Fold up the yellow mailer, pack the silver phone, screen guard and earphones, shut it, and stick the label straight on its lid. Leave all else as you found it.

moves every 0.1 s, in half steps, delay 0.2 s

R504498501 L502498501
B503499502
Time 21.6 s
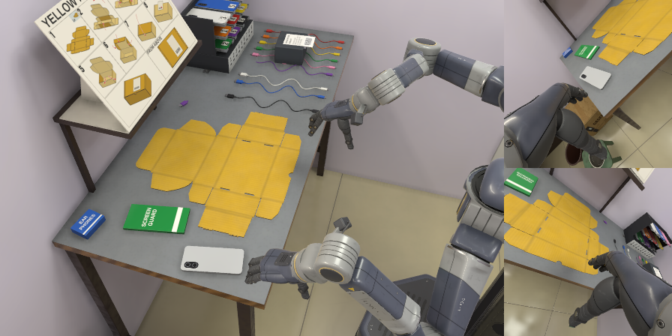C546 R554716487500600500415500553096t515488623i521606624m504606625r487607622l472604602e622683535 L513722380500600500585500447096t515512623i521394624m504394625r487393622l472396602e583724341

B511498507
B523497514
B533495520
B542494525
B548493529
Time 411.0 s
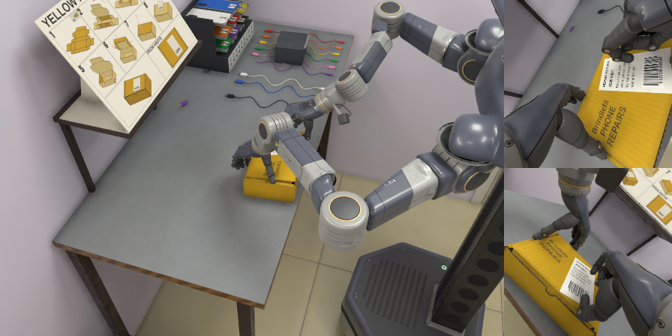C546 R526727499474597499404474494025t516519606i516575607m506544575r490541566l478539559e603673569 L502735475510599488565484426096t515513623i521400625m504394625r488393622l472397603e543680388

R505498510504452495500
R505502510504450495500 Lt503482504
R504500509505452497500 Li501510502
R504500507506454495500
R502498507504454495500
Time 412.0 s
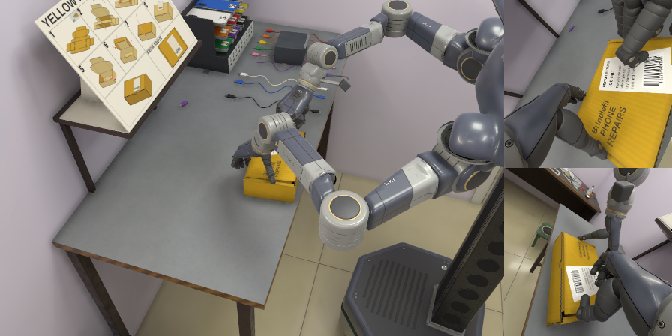C546 R528726504488599491441486421025t516519606i516575607m506544575r490541566l478539559e611675576 L502735475510599488565484426096t515513623i521400625m504394625r488393622l472397603e543680388

R505502506505448497500
R507502506506448495500
R507504506506452495500 Li502510502
R505508506506462495500
R503518503505476497500 Lt503483504
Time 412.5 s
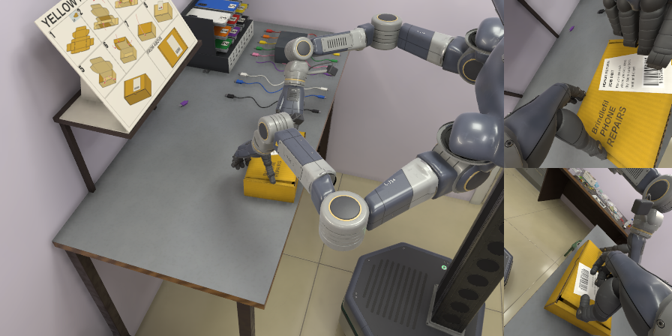C546 R530727505497600491486491401025t516519606i516575607m506544575r490541566l478539559e602682568 L502735475510599488565484426096t515513623i521400625m504394625r488393622l472397603e543680388

R502526501504488499500e488502484
R502528501 Lt503484504i501510502
R502522499502498501500
R502520499
R501518498 Lt502484504i500510502
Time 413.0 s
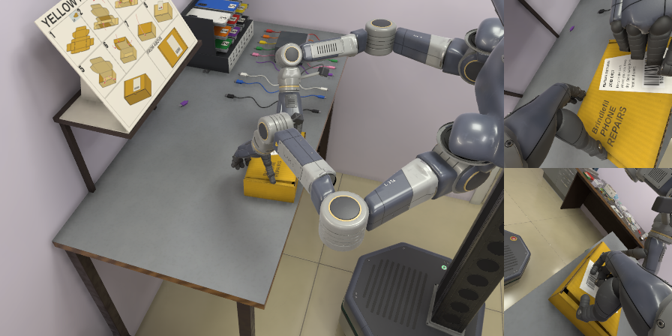C546 R530732506500600494502494400025t516519606i516575607m506544575r490541566l478539559e597683562 L502735474510599488565484426096t515513623i521400625m504394625r488393622l472397603e543680388

R502516501t501499500
R502514501
R502510501t501499501
Lt503485504
hold
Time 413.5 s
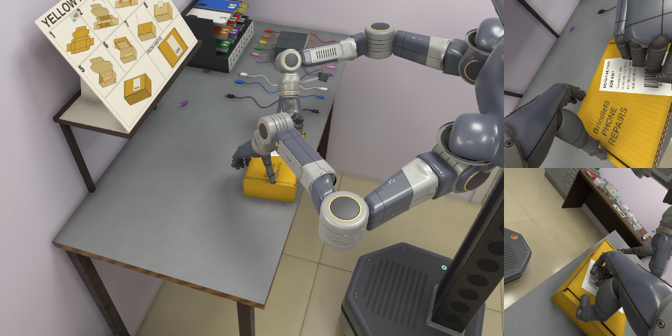C546 R530736506500600495503495400025t516519606i516575607m506544575r490541566l478539559e597685562 L502735475510599488565485426096t515513623i521400625m504394625r488393622l472397603e543680388

hold
R501506496
R502508492t500499501
R503508488500500500500
R501510488
R501508488
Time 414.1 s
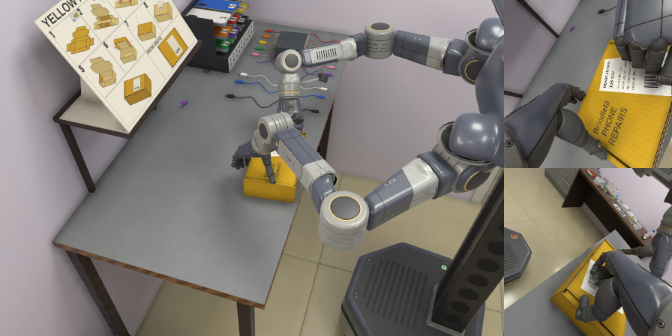C546 R530736505500600496502496400026t516518606i516575607m506544575r490541566l478539559e597685561 L502735475510599488565485426096t515513623i521400626m504394625r488393622l472397603e543680388

R503506490
R503506490
R503506488
R503506488
R503506488t500501500
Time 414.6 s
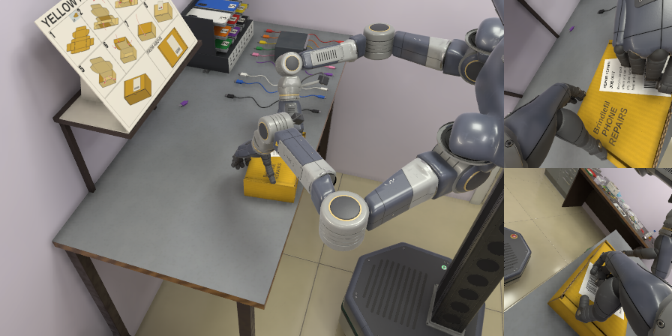C546 R530737503499600496503496400027t516518607i516575607m506544575r490541566l478539559e596685560 L502735475510599488565485426096t515513623i521400626m504394625r488393622l472397603e543680388

hold
R503506490 Li502509502
Rt500502500
hold
Rt500503500
R503506488t499503500
R504506487t499504500
R504506485t499504499
R503506484496500499500t499505499 Lt503485504
R501506484
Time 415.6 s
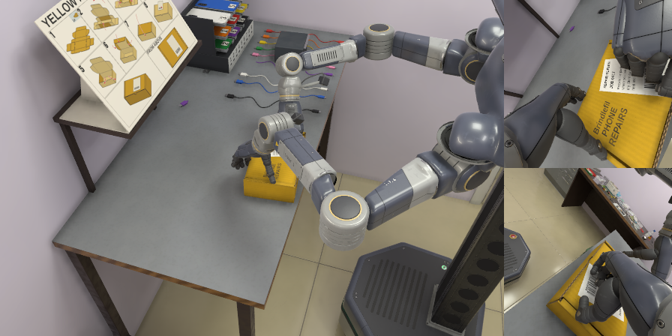C546 R530737502499600496502496400028t517517607i516575607m506544575r490541566l478539559e596685560 L502735475510599488565485426096t515513623i521400626m504394625r488393622l472397603e543680388

R501506482
R502506480t498506499 Lt504485504
R501506482e494500492
R501506484496498499500t497507498e496500493 Lt506485504i501507502
hold
